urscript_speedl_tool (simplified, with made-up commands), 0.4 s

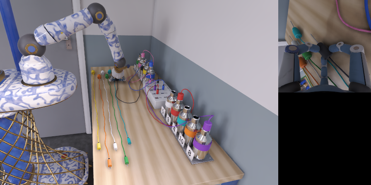R -139 548 1234, -16 75 64, 17 66 -73, 28, tips 0 -23 132, 19 10 132, -19 9 131. Base. Camera 559, 3 47 88, 100 -6 0

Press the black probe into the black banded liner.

speedl(in_tool([0.000, -0.014, -0.017, 0.00, 0.00, 0.00]), a=5)
rq_move(235)
set_thumb([0.000, 0.004, -0.001])
set_index([-0.005, -0.004, -0.005])
set_middle([0.007, -0.004, -0.005])
set_base([0.000, 0.000, 0.000])
